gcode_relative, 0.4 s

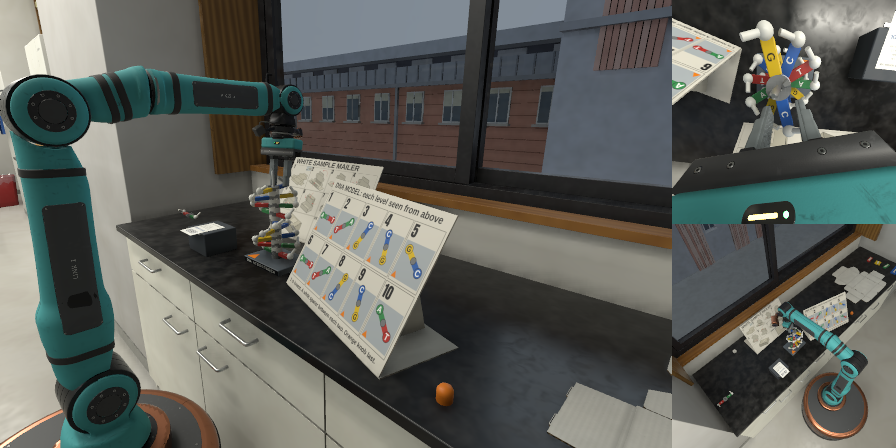R 580 66 1039, -16 -8 -98, -43 90 0, 32. Base. Camera 55 -887 1231, 58 76 -28, 79 -61 -1

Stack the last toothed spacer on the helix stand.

G91 G1 X1.9 Y8.2 Z41.2 A0.0 B0.0 C2.9 S31.9
